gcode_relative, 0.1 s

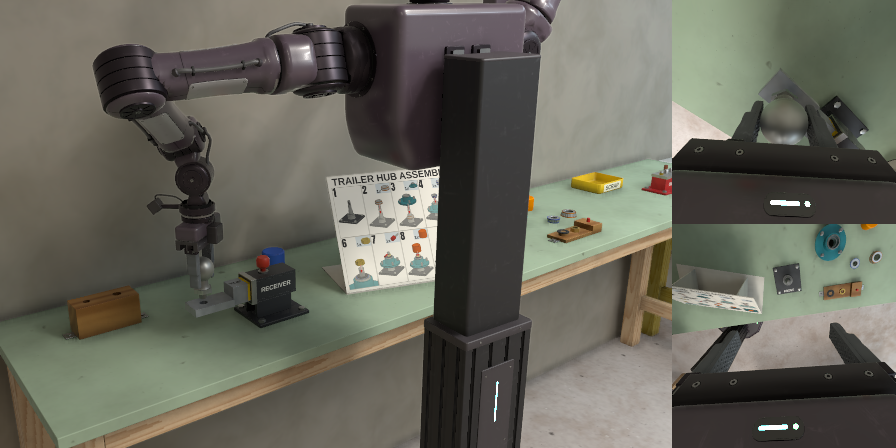R 355 -499 539, 0 0 -100, 0 -100 0, 110. L 300 358 123, 0 0 -100, 67 -74 0, 50. Base. Camera -933 838 658, 80 -52 -31, -55 -84 0

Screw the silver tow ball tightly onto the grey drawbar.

T1 G91 G1 X0.3 Y0.1 Z0.0
T2 G91 G1 X0.2 Y0.0 Z-2.9 A0.0 B0.0 C0.0 S39.9
